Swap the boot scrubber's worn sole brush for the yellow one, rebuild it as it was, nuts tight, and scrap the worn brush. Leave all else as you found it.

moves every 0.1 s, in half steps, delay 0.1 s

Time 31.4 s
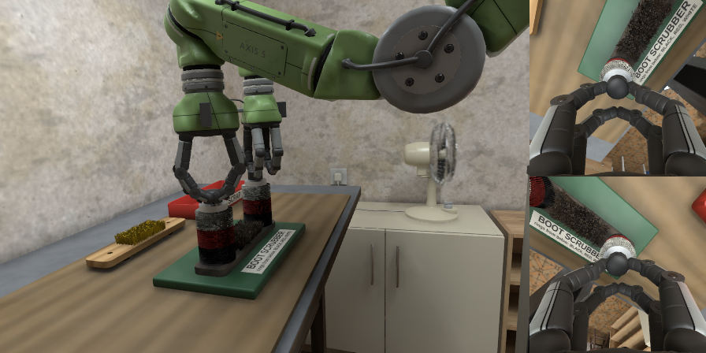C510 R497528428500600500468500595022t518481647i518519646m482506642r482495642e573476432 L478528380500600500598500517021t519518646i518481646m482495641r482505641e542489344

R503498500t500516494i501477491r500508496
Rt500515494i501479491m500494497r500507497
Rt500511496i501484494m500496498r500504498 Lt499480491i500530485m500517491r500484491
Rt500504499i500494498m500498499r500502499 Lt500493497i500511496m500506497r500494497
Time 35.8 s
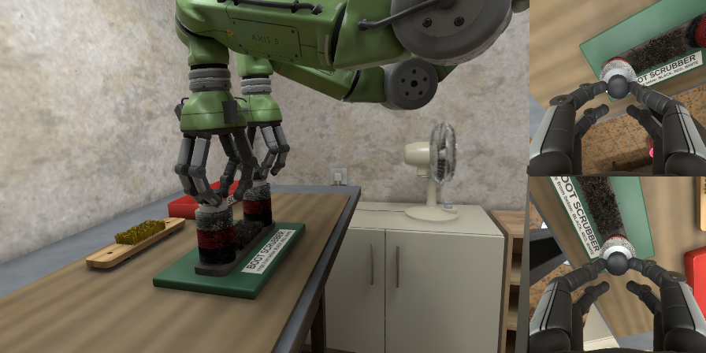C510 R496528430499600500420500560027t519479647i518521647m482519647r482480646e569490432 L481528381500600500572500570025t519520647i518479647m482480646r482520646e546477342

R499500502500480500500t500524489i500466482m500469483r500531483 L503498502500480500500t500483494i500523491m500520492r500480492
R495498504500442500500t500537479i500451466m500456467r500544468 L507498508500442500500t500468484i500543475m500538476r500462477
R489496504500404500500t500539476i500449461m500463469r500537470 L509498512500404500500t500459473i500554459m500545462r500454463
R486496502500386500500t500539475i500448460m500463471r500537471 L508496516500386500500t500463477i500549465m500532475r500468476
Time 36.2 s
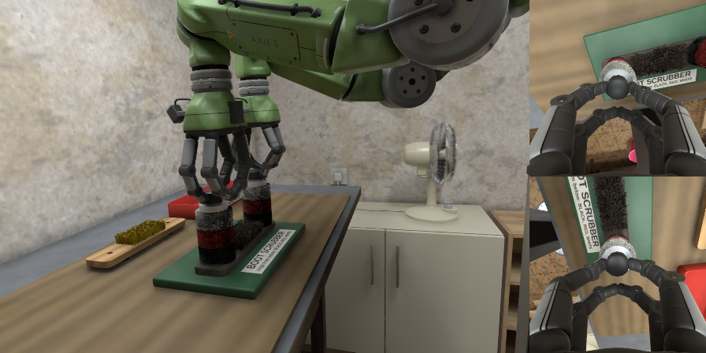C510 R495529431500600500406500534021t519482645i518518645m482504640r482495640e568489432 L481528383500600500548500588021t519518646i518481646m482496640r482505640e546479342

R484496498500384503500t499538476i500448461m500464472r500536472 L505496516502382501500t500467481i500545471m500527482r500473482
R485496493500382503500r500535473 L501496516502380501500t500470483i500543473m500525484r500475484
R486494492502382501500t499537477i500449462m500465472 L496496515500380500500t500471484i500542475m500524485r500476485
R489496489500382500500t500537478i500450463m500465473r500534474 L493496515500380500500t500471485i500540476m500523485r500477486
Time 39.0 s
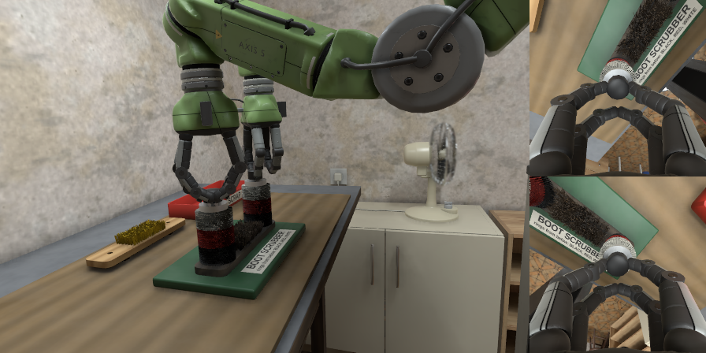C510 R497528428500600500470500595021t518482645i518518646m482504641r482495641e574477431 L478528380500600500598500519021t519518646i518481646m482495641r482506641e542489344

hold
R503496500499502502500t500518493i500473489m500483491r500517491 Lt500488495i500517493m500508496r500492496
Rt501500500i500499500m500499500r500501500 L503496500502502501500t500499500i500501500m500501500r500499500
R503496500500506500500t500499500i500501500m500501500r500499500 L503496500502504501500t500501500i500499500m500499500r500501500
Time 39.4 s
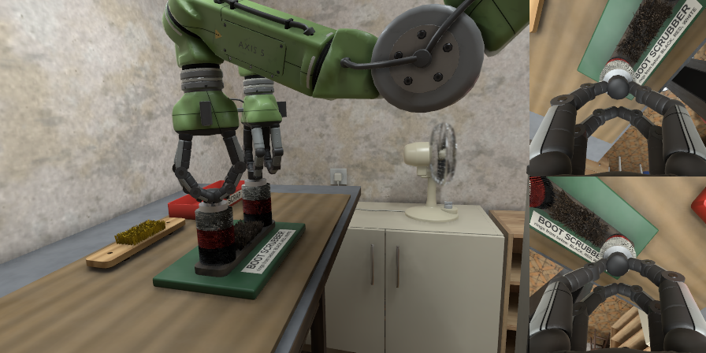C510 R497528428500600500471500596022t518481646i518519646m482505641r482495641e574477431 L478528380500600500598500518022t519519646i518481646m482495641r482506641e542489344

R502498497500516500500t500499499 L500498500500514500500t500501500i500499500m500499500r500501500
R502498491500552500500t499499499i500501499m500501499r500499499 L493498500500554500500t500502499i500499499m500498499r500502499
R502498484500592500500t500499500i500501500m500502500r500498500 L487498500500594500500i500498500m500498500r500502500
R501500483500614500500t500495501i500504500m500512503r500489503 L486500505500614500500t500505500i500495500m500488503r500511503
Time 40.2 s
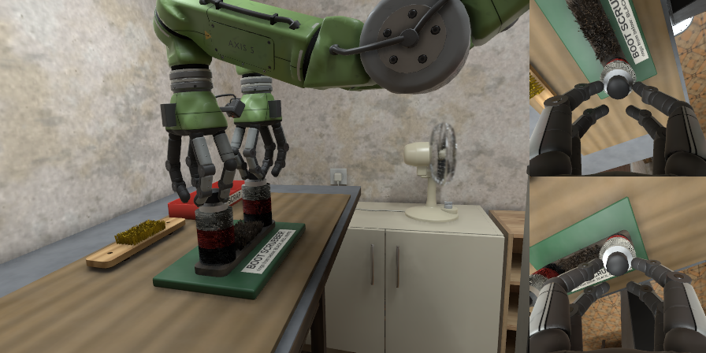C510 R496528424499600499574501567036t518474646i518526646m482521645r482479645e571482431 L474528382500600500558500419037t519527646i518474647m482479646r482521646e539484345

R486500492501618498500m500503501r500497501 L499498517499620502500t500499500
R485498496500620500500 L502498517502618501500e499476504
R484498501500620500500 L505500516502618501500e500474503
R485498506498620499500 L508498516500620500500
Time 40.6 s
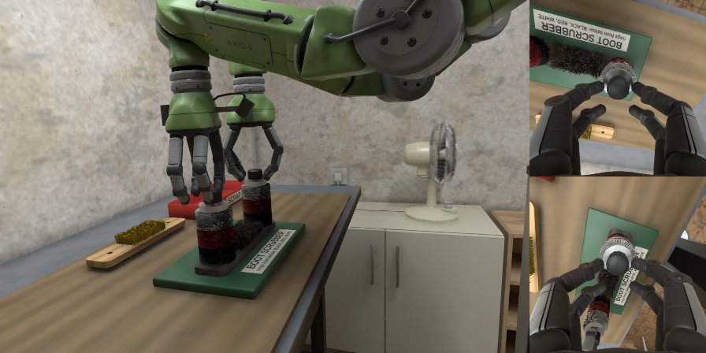C510 R492528422500600500599500486035t518475646i518526646m482525646r482475646e567486430 L473528386500600500475500403035t519526646i518474647m482475646r482525646e538480347

R486498509498618499500e482508501 L513498515500620500500
R489498511500618500500m500501500e488500503 L516498512500618500500e506492499
R492500514500618500500e492500504 L518498509502618501500e510498497
R495498516500620500500e495502504 L519498505502620501500e511500496
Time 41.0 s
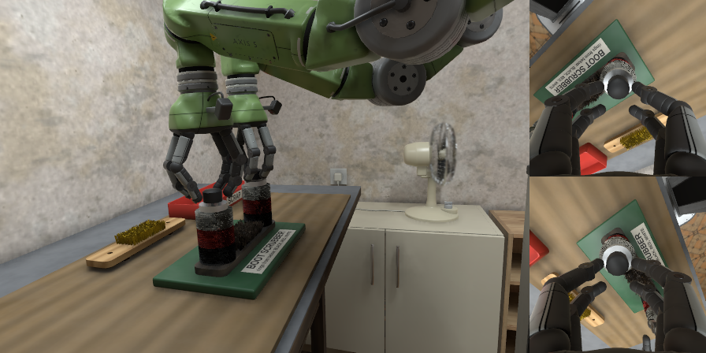C510 R489528424500600500554500416035t518475646i518526646m482525646r482475646e563488430 L476528389500600500410500456035t519526646i518474647m482475646r482525646e539476347

R499498517500620500500e498498503 L520498500500620500500e512504494
R504500518500618500500e502498504 L521500496500620500500e512506494
R507500518500618500500e505502504 L519500492500618500500e514502491
R511498516500620500500e508502503 L517498491500618500500e514502491
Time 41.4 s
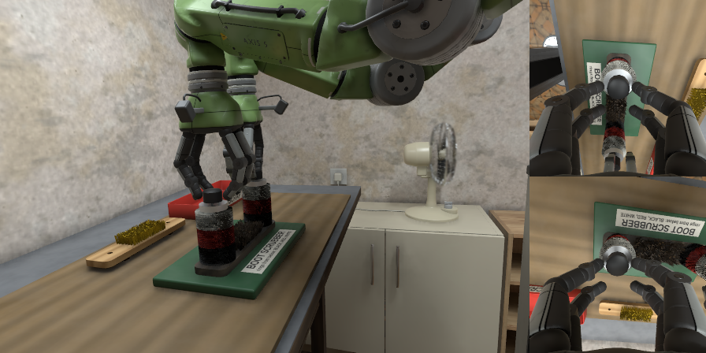C510 R489528428500600500471500404035t518475646i518526646m482525646r482475646e562488431 L479528389500600500409500541035t519526646i518474647m482475646r482525646e542477345

R513498513500620500500e510500503 L514498488500620500500e512506491
R516498509500618500500e513500503 L512500484500620500500e512504491
R518500506500618500500e516500502 L509500482500620500500e512502491
R519500505500620500500e516500502 L505498481500620500500e508502493
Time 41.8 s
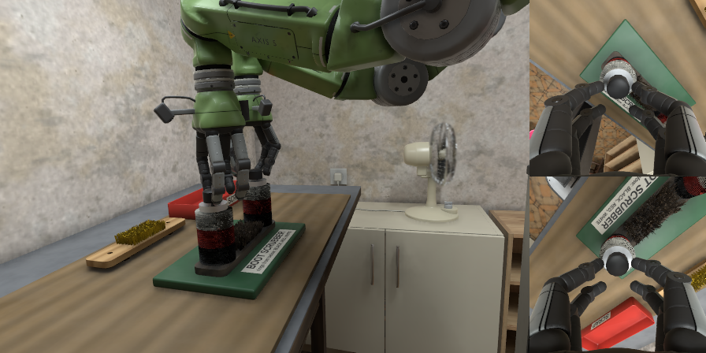C510 R491528431500600500408500461035t518475646i518526646m482526646r482475646e564488432 L482528386500600500473500596035t519526646i518474647m482475646r482525646e545477343

R520500500498620499500e517504501 L499498482500620500500e506502495
R520498497500620500500e513510500 L495500484500620500500e502498497
R518500493500612500500e506506499 L494500485500612500500e501492498
R512500494500570500500e506512499 L497498490500570500500e500492500
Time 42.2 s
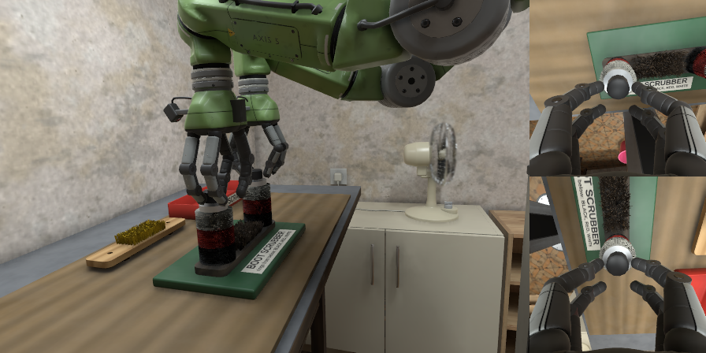C510 R495528431500600500411500545035t518475646i518526646m482526646r482475646e568489432 L481528382500600500555500583035t519526646i518474647m482475646r482525646e546477342

R505498496500526500500 L498498496500528500500
R503498500500504500500
hold
Rt500502500i500498500m500498500r500502500 Lt500498500i500503500m500502500r500498500
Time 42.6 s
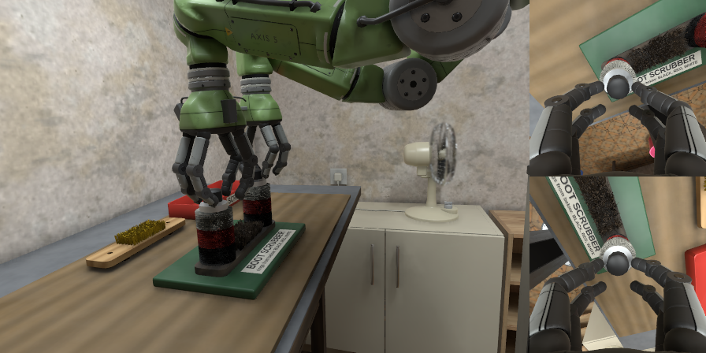C510 R496528430500600500422500563035t518475646i518526646m482526646r482475646e569491432 L480528381500600500572500569035t519526646i518474647m482475646r482525646e546476342

Rt500504500i500492500m500496500r500504500 L503498500502498501500t500495500i500505500m500504500r500496500
R500500500500498500500t500504500i500496500m500496500 Li500505500
R500500500500496500500t500504500i500496500m500496500r500504500 L503500500500496500500t500495500i500505500m500504500r500496500
R502500501500494500500t500499500i500501500m500496500r500504500 L503500500500494500500t500501500i500501500m500504500r500496500
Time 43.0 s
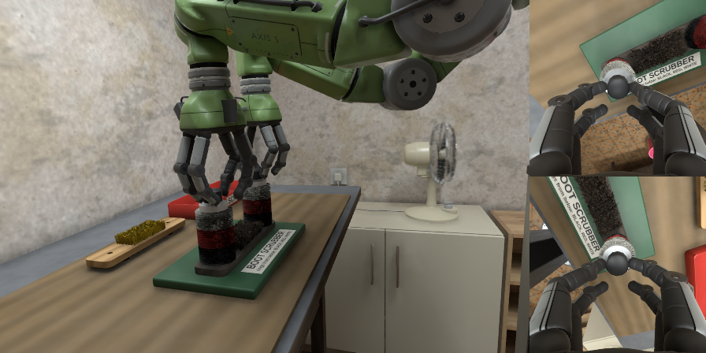C510 R496528430500600500422500562028t518478646i518522646m482522646r482479646e568491432 L481528381500600501572500570028t519522647i518478647m482479646r482521646e546477342

R502500501500490500500t500499500m500496500r500504500 L504500501500490500500t500501500m500504501r500496501
R499500502500478500500t500507498i500490497m500491497r500509497 L504500501500478500500t500491497i500512496m500509497r500491497
R493498502500442500500t500524490i500467485m500470485r500530485 L507498508500442500500t500475489i500534483m500530484r500470484
R489498504500406500500t500537480i500452468m500456469r500544469 L507498513500404500500t500463478i500549466m500544467r500456467
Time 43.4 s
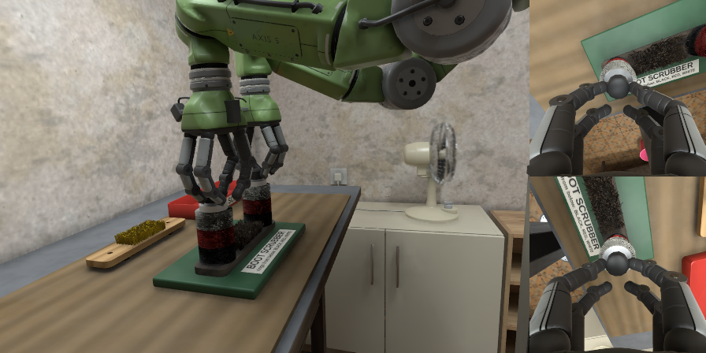C510 R495528431500600500414500551024t518480646i518520646m482514644r482487644e568490432 L481528382500600500561500579024t519520646i518480646m482487645r482513645e546477342

R486496502499388502500t500539475i500449460m500461468r500539468 L507496518500386500500t500460475i500552460m500538469r500462469
R483496499500382503500t500539475i500448460m500464471r500536471 L504496518500382500500i500552461m500535473r500465473
R484496495500382503500t500537477i500449463m500465474r500534474 L499494517500382500500
R486494492500382500500t500536478i500450465m500466475r500533475 L495494516500382500500t500462477i500551462r500466474
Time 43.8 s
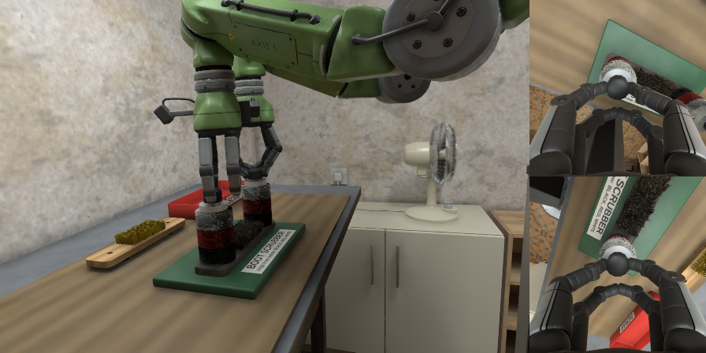C510 R492528431500600500404500472021t519482645i518519645m482505640r482496640e566487432 L482528385500600500484500599021t518518645i518481646m482495640r482504640e545482343

R487494487500384500500t500536479i500451466m500467476r500533476 L492494514499382502500i500550463m500534474r500466474
R489494484499384502500t499535480i500451467r500532477 L490494513499380502500t500463478i500550464m500533475r500467475
R493494482499382502500t499534480i500453468m500468477r500531477e498472496 L488494509500380503500t500464478i500549465m500533476r500468476
R497496480500382503500t499533481i500453469m500469478r500531478 L486494505502382501500t500465479i500549466m500532477r500468477
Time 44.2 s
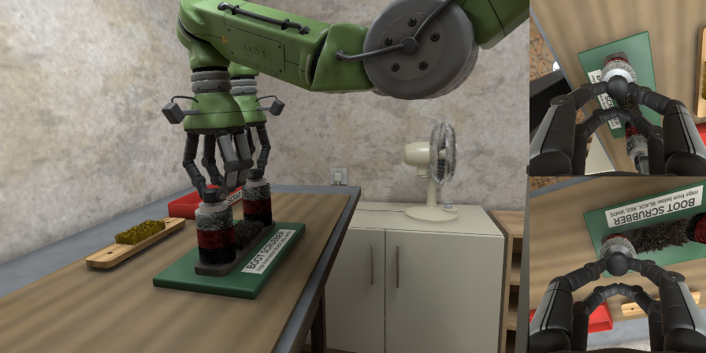C510 R489528429500600500458500409021t519482645i518519646m482505641r482496641e564483431 L480528389500600500414500552021t518518645i518481646m482495640r482504640e541486346

R502496481502382501500t500533482i500454470m500470479r500530479 L484494501500382500500i500548467r500469478e483502509
R505496481500384500500 L484494498500382500500t501465480e486494509
R509496482500384500500t500532483i500455471m500471480r500529480 L486494495500382500500m500531478e488494506
R512496484500382500500i500455472 L487494490499382502500e489498504
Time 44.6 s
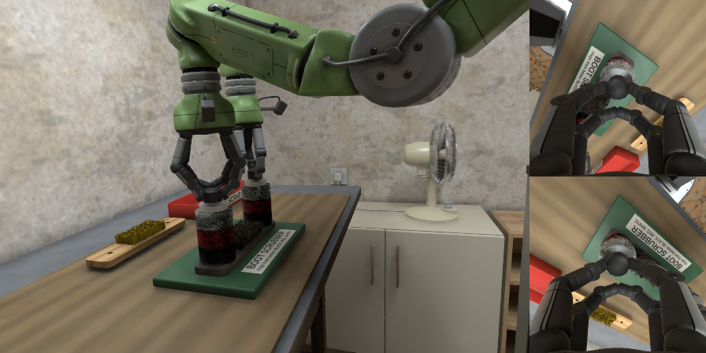C510 R489528425500600500541500409021t519482645i518519646m482505641r482496641e565478431 L476528389500600501405500469021t518518645i518481646m482495640r482505640e538488348

R515496487500382500500m500472481r500528481 L490496487499380502500t500466481i500547469r500470479e490500503
R519496489500382500500t500531483i500456472e513496500 L492494484500380500500m500530479e494496501
R520496493502384501500e513508500 L496494482500382500500e497494498
R521496496502382501500t500530484i500457473m500473482r500527482e514508501 L499496482498382499500t500467482i500546470m500529480r500471480e500496497
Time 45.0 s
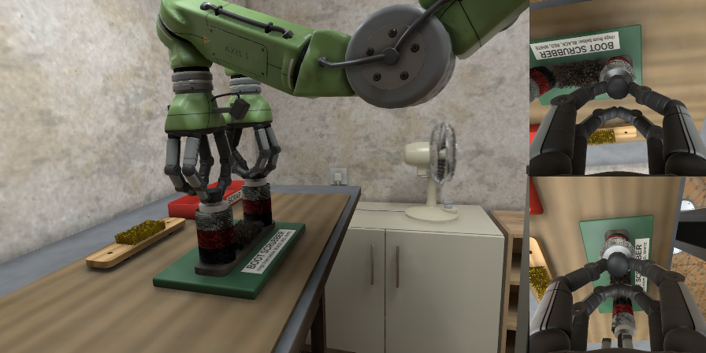C510 R492528423500600500596500471021t519482645i518519646m482505641r482495641e568475430 L473528386500600501462501407021t519518645i518481646m482495641r482505640e537488348

R522496501500382500500e514504501 L503496482498382499500e501496496
R521496506500382500500e513502503 L508496483500382500500e505498494
R518496509500384500500e513504503 L512496484500382500500i500545471r500472481e509498492
R516496512502384501500e510504503 L514496485500380500500m500528481e510498493
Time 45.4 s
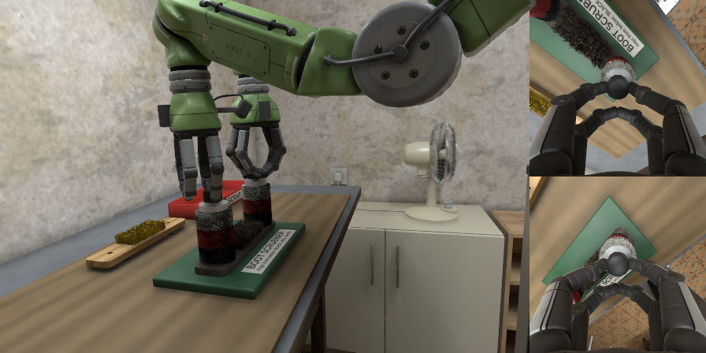C510 R495528423500600500584500554021t519482645i518519646m482505641r482495641e571476431 L473528382499600500546501411021t519518645i518481646m482495641r482505640e538487346

R513496515502382501500e510502503 L516496489500380500500e510498493
R511496516502382501500e506500502 L519494492500382500500t500468483i500545472e510500493
R507496518500382500500e503494502 L520494497501382498500
R502496517500390500500e500498503 L518496499501390498500e500506500
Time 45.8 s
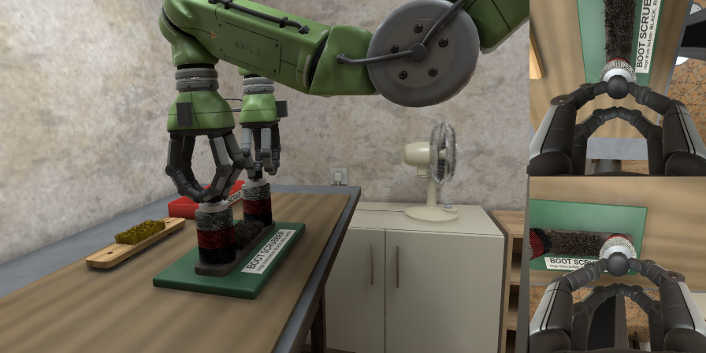C510 R497528426500600500515500599021t519482645i518519646m482505641r482495641e573477431 L476528380499600500597500477021t518518645i518481646m482495641r482505641e541488345

R501496511499430502500 L513496500500428500500t500469483i500544472m500527482r500473482
R502496504499472502500
Lt500469484i500543474r500474483
hold
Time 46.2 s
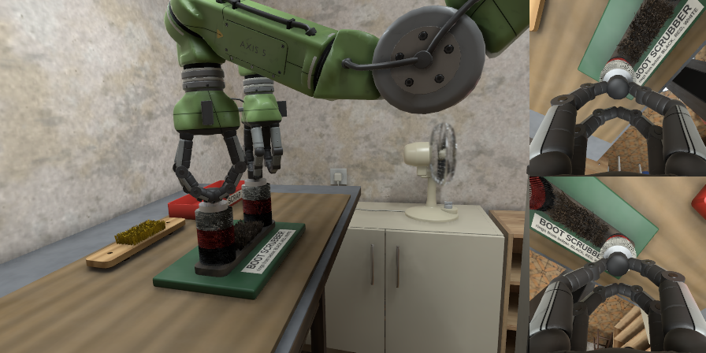C510 R497528428500600499473501596021t519482646i518519646m482505641r482495641e574477432 L478528380500600499598500519021t518518646i518481646m482495641r482505641e542489344

Rt500524489i500465482m500479487r500521487 Lt500476489i500535482m500521488r500479488
R503496500500502500500t500508498i500487496m500492497r500508497 Lt500491497i500513496m500508497r500492497
R503496500500504500500t500499500i500500501m500500501r500500501 L503496500502502501500t500501500i500500501m500499500r500500499
R503496500500506500500i500501500m500501500r500499500 L503496500502504501500t500501500i500499500r500501500
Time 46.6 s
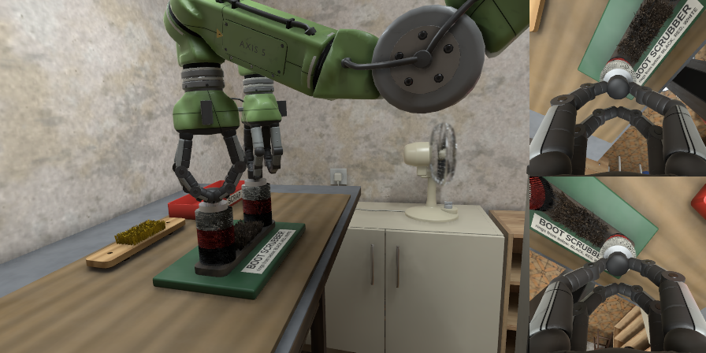C510 R497528428500600500474500596023t519481646i518520646m482506642r482495642e573477432 L478528380500600500598500519023t518519646i518481647m482494642r482506642e542489344

R502498497500514500500t500499499i500501499m500501499r500499499 L500498500501514498500t500501499i500499499m500499499r500501499
R502498491500550500500t500499499i500502499m500501499r500499499 L493498500500552500500t500501500i500499499m500499500r500501500
R503498487500586500500t500496500i500504500m500507501r500493501 L487498500500590500500t500504499i500496499m500493501r500507501
R502500484500606500500t500494500i500505500m500513503r500487503 L486498505500610500500t500506500i500495500m500487503r500513503
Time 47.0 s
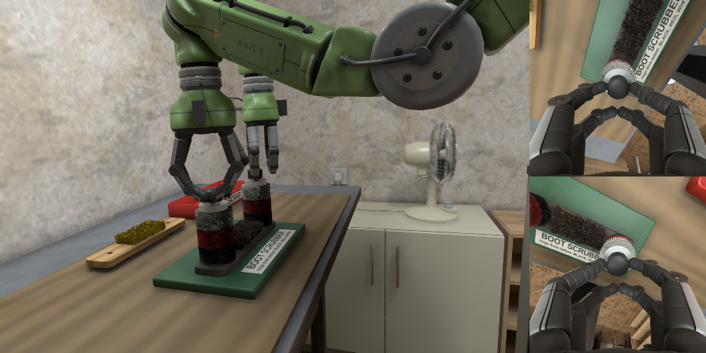C510 R497527427500600500499500600029t519478646i518522646m482508642r482492642e573477431 L477527380500600500600500493029t518522646i518478646m482492642r482508641e542488344

R498500483500610500500t500496501m500514504r500486504 L487500507500614500500i500497500m500486504r500514504
R492500484500610500500t500499500i500501500m500511503r500489503 L488500509500614500500t500501501m500489504r500511504
R490498487500612500500t500501500r500493502 L490498510500614500500
R489498489500610500500m500503501 L495498514502614501500t500498500m500497501r500504501
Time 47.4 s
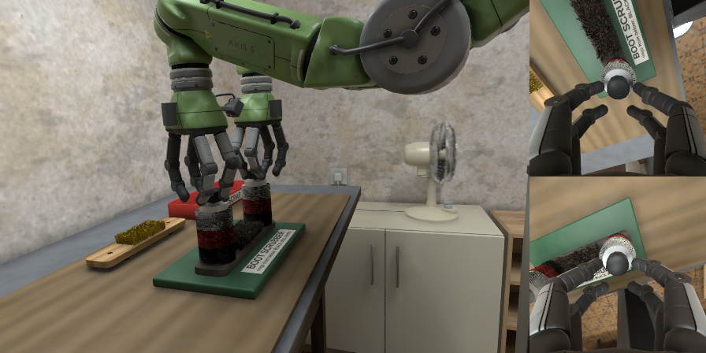C510 R496528424500600500571500571037t519474646i518526646m482523646r482478646e571482431 L474527382500600500562500422037t518527646i518474646m482477646r482523646e539485345

R488500493500610500500m500502501 L498498516502614501500m500498500
R487500497500612500500 L502500517499614502500
R486498499500612500500r500499500 L504498518499614502500
R486498502500610500500 L508498516500614500500
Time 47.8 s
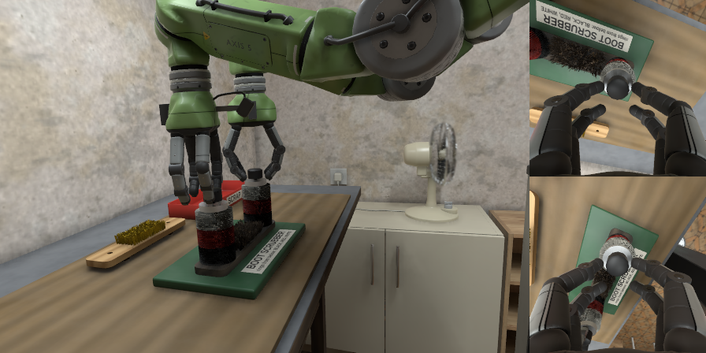C510 R493528422500600500600500497036t519474646i518526646m482525647r482475646e567486430 L473527385500600500484500401035t518525646i518474646m482475646r482525646e538481347

R486498505500610500500e482508501 L509498514500612500500e504476501
R488498509499610502500e486502502 L513500513500612500500
R490498513499610502500e488500503 L517498511502614501500e508488496
R495500514498610499500e490500503 L519498505502614501500e511500496
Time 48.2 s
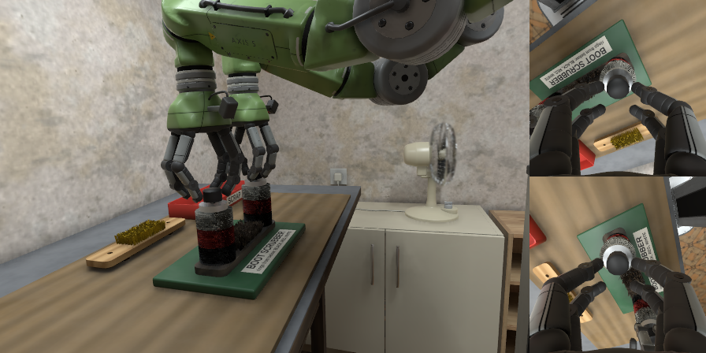C510 R490528424500600500567500426036t519474646i518526646m482525647r482475646e563488430 L475527388500600500416500445035t518525646i518474646m482475646r482525646e539476347

R496498515498610499500e492498504 L519496502500614500500e509504494
R498498516500610500500e495498504 L520498500500614500500e509504494
R502500517500612500500e499500504 L518500499500614500500e510502493
R505500516500610500500e505500504 L518500493500614500500e512502491
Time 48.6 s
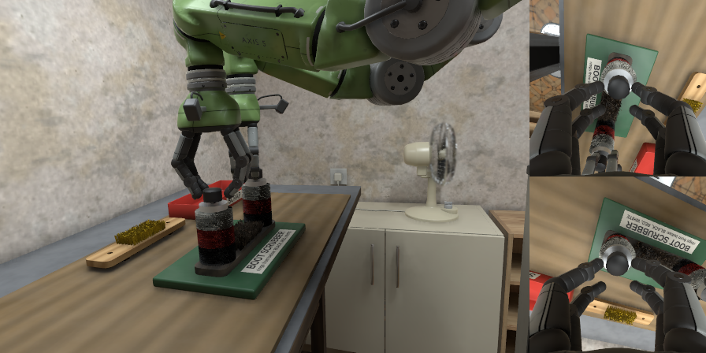C510 R488528427500600500493500400036t519474646i518526646m482525647r482475646e562488431 L479527389500600500403500525035t518525646i518474646m482475646r482525646e541477346

R509498514500604500500e505500504 L516498489500606500500e512506491
R507498508500566500500 L510498493500568500500e506506495
R503498502500526500500 Le501502498
R503500500
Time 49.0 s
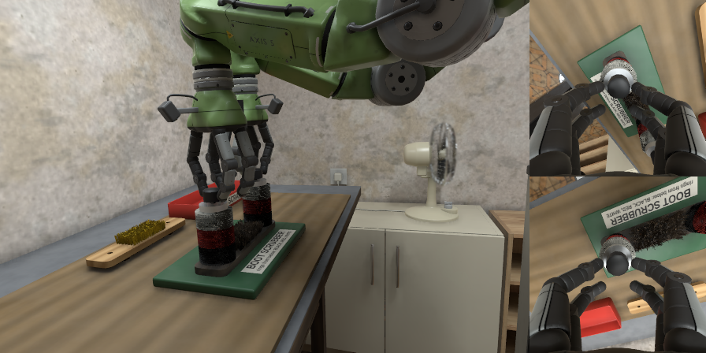C510 R489528430500600500438499421036t519474646i518526646m482525647r482475646e563488431 L481527388500600500435500576035t518525646i518474646m482475646r482525646e544478344

L500500500500500500500
hold
Rt500502500i500498500m500497500r500502500 Lt500498500i500502500m500502500r500498500
R503498500500498500500t500507500i500496500m500495500r500504500 L503498500500498500500t500496500i500504500m500505500r500495500
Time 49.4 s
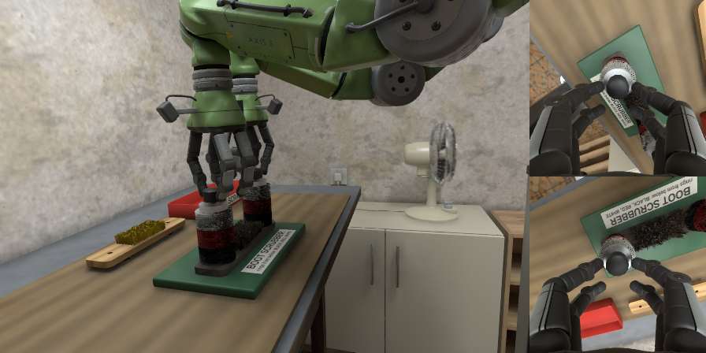C510 R489528430500600500438500422035t519474646i518526646m482525647r482475646e563488432 L481527388500600500436500577035t518525646i518474646m482475646r482525646e543477344

Ri500496500m500495500r500504500 Li500504500
R501498498500496500500i500496500m500495500r500504500 L501498498500496500500t500496500i500504500m500504500r500495500
R501500498500494500500t500498500i500496500m500495500r500504500 L501498498500494500500t500499500i500504500m500505500r500495500
R500500497500490500500i500501500r500504500 L500500500500490500500i500501500m500501500r500499500
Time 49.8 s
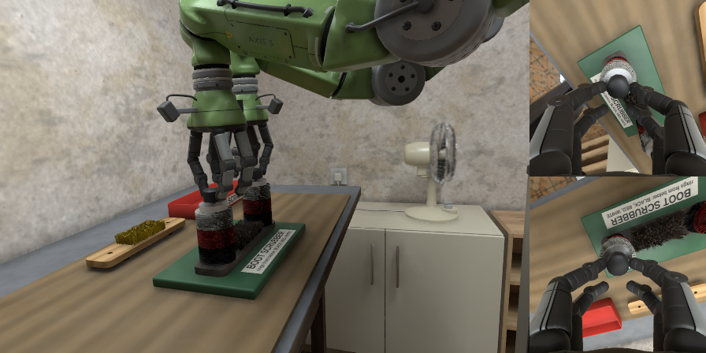C510 R490528430500600500439500420027t519479647i518522647m482519647r482479646e563488432 L481527388500600500434500575028t518522647i518478646m482480646r482520646e543477344

R500500497500478500500t500508498i500490497m500489496r500510497 L499500502500478500500t500484494i500522491m500521491r500479491
R497498490502440501500t500525489i500467484m500469483r500531484 L495498504499440502500t500469484i500542475m500540475r500460475
R497498485502402501500t500537479i500451467m500456466r500544468 L490498507499402502500t501460475i500552461m500546463r500454463
R499496482500384500500t499539475i500449461m500462468r500538469 L485496506502382501500i500550463m500536471r500464471
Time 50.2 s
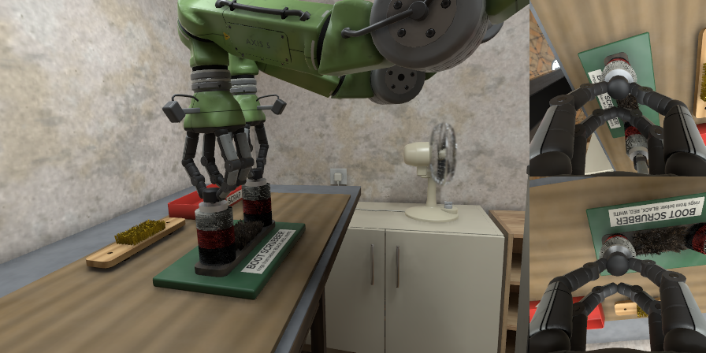C510 R489528428500600500467500406022t519481646i518519646m482504641r482494641e563487431 L480528388500600500414500551022t518520646i518481645m482495640r482505640e542479345

R503496480500380500500t499538477i500450463m500465472r500536472 L483496502502380501500t501461475i500551461m500536471r500463471
R507496480499378502500t499537478i500450464m500466474r500535474 L484494498500378500500t500461476
R511494483500378500500i500451465 L485494493500378500500t499462476
R515496484500378500500t500536479i500452466m500467475r500534475 L487496490500378500500
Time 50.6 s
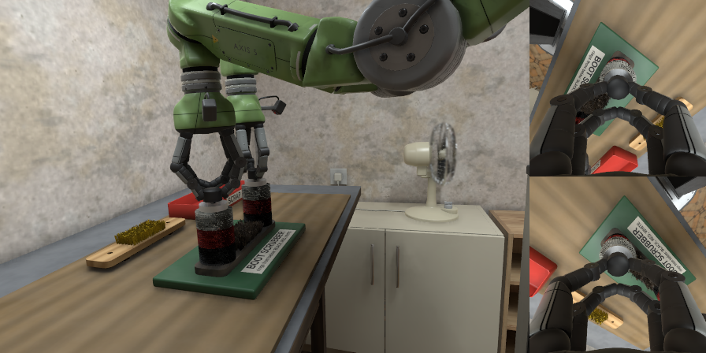C510 R489528425500600500552500414021t518482645i518519645m482503640r482494641e564484430 L476528389500600500406500466021t519518645i518481645m482495640r482504640e539483347

R518496486502378501500t501535480i500452468m500468476r500533476 L490494487499378502500
R520496490502378501500t500534481i500454469m500469477r500532477 L492494484497378500500e490510503
R521496496500378500500t500533481i500454470m500470478r500531478 L495496484500378500500e496502499
R522496501500378500500t499532482i500455471m500470479r500531479 L499496482500378500500e501498496
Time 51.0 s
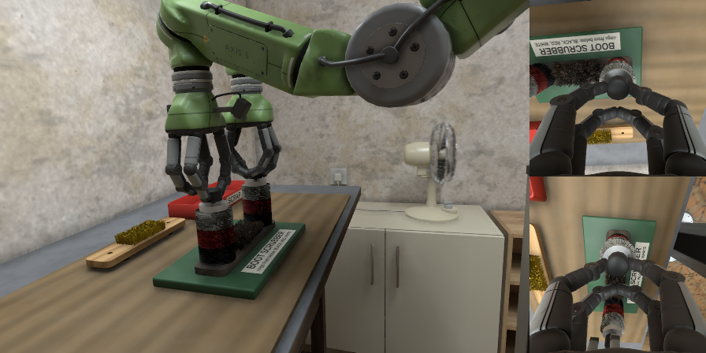C510 R492528422500600500599500486021t519482645i518519646m482503640r482494641e567480430 L473528386500600500467500406021t517518645i518481645m482495640r482504640e537487348

R522496504500378500500t500532483i500456472m500471480r500530480 L505494481500378500500e504496495
R520496507500380500500e516492502 L506494482500378500500e506496495
R517496511502378501500e513502503 L511494483500378500500e509496492
R513494515500378503500t500531483i500456473e510506503 L514494485500378500500e510496493
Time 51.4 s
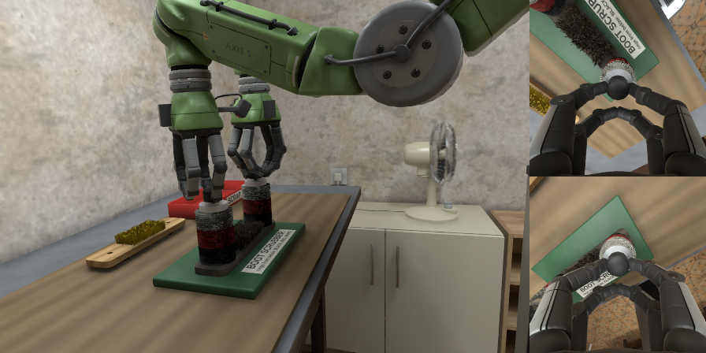C510 R496528424500600500573500568021t519482645i518519646m482503641r482494641e571476431 L474528382500600500553501415021t517518645i518481645m482495640r482504640e538487346

R509492517500378500500i500457474m500472481r500529481e506504502 L516492489500378500500e510494493
R507496518500378500500e503498502 L519492492501378498500e512496494
R502496517500386500500e500498503 L519496495501386498500
R501498511500426500500e499502502 L514498498500428500500e504508498
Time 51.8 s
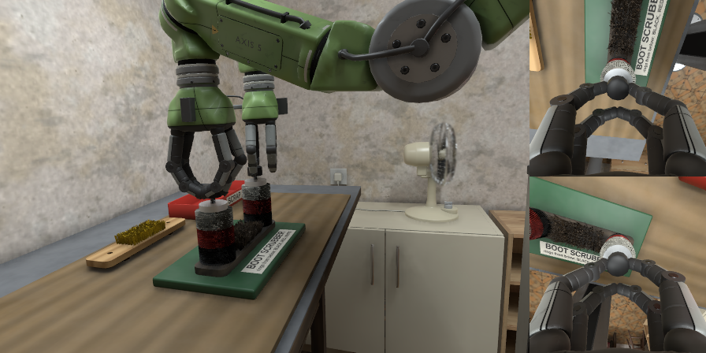C510 R497527427500600499494501600021t519482645i518519646m482503641r482494641e573477431 L477526380499600500599501487021t517518645i518481645m482495640r482504640e541487345

L506500499498472499500
hold
hold
R502484497502510501500t499530484i500458474m500473481r500528481 L501486498500512500500
